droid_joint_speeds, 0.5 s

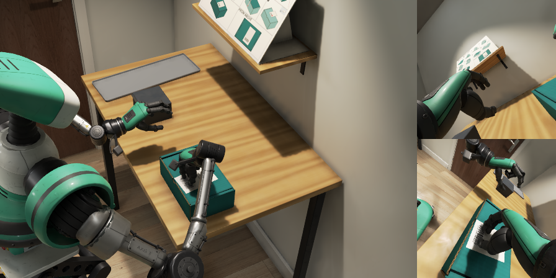R joints 43 40 -30 109 76 -84 -33, 465 -116 92, 0 1 -100, 24 97 1, 19, tips 20 29 124, 24 64 125, 6 64 125, -10 40 66, -21 39 60. L joints 75 59 -103 123 -52 -62 119, 543 111 142, 86 -22 -47, -45 12 -88, 50, tips 15 -14 125, 24 -79 125, 7 -79 125, -10 -40 66, -22 -39 60. Torso joints 226. Base. Camera -249 -992 1255, 50 56 -66, 75 -66 2

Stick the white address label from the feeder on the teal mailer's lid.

[0.12, -0.08, -0.03, -0.22, 0.00, -0.02, -0.10, 0.80, -0.009, 0.000, -0.001, 0.000, 0.000, 0.000, 0.002, -0.001, 0.000, 0.000, 0.000, 0.000, 0.000, 0.000, 0.000, 0.00, 0.00, 0.00, 0.00, 0.00, 0.00, 0.00, 0.48, 0.000, 0.000, 0.000, 0.000, 0.000, 0.000, 0.000, 0.000, 0.000, 0.000, 0.000, 0.000, 0.000, 0.000, 0.000, 0.000, 0.000, 0.000, 0.000]
